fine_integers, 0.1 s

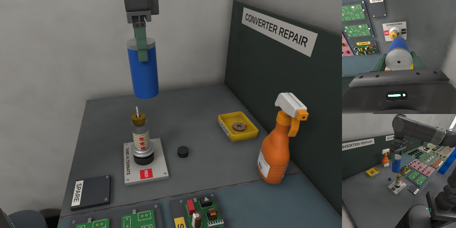R 555 -104 1262, 0 0 -100, 62 79 0, 65. Base. Camera 212 -501 1434, 61 56 -56, 66 -75 -4
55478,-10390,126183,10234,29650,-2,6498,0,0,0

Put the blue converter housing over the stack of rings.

51907,-10507,125639,10261,29688,-26,5656,-22,-11,0
